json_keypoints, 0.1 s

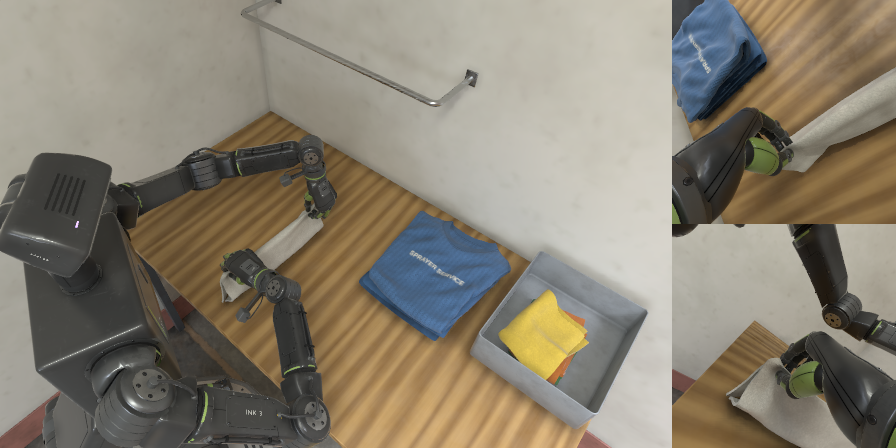R 280 152 908, -18 53 -83, -30 77 56, 2, tips 17 45 121, 21 62 125, 4 61 126, -13 56 122, -28 57 109. L 562 255 909, -17 44 -88, -31 82 48, 1, tips 17 -41 123, 22 -57 125, 4 -57 124, -13 -54 122, -27 -56 109. Base. Camera 202 -584 1924, 30 57 -76, 88 -47 0
{"right": {"points": [301.8, 88.9, 1007.0, 282.8, 144.1, 901.5, 276.4, 160.8, 913.7], "thumb": [16.8, 44.7, 121.3], "index": [21.2, 61.7, 125.5], "middle": [3.7, 61.0, 125.8], "ring": [-12.6, 55.7, 122.0], "little": [-27.6, 57.2, 109.0]}, "left": {"points": [582.7, 202.0, 1014.5, 558.8, 263.8, 913.9, 565.2, 246.5, 904.0], "thumb": [16.6, -41.3, 122.5], "index": [21.9, -57.2, 124.8], "middle": [4.1, -57.1, 123.7], "ring": [-12.8, -53.7, 121.6], "little": [-27.2, -55.6, 109.4]}, "base": [0.0, 0.0, 0.000]}

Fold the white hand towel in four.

{"right": {"points": [309.6, 70.9, 987.3, 288.2, 130.6, 885.0, 282.5, 145.7, 896.9], "thumb": [16.7, 53.8, 117.9], "index": [20.6, 49.6, 121.4], "middle": [4.2, 56.0, 123.2], "ring": [-12.5, 55.5, 121.9], "little": [-27.6, 57.1, 109.1]}, "left": {"points": [589.7, 182.1, 995.9, 564.6, 247.7, 898.0, 570.6, 231.6, 887.8], "thumb": [16.7, -55.2, 116.4], "index": [20.8, -47.5, 121.3], "middle": [4.7, -55.3, 122.8], "ring": [-12.8, -53.6, 121.6]}}
